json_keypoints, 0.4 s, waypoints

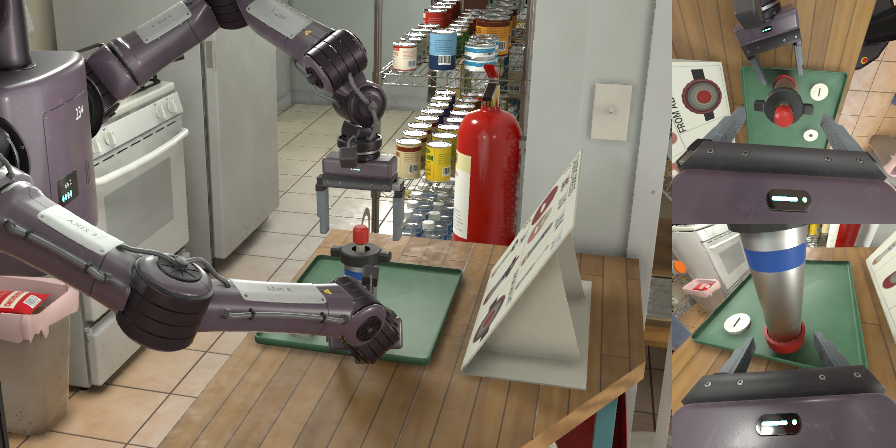R 544 126 39, -11 89 -45, 99 13 0, 85. L 540 164 206, 2 0 -100, -98 21 -2, 110. Base. Camera 627 -1220 729, -9 93 -35, 100 9 0
{"right": {"points": [558.1, 19.2, 93.1, 492.5, 118.7, 39.0, 596.2, 132.3, 39.4]}, "left": {"points": [537.5, 164.0, 326.4, 476.1, 178.0, 205.3, 603.0, 150.4, 207.5]}, "base": [0.0, 0.0, 0.000]}

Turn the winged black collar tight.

{"right": {"points": [566.1, -49.2, 140.3, 501.3, 45.7, 77.6, 605.1, 59.0, 77.8]}, "left": {"points": [494.9, 168.5, 359.8, 458.8, 153.4, 229.1, 583.5, 177.7, 256.4]}}
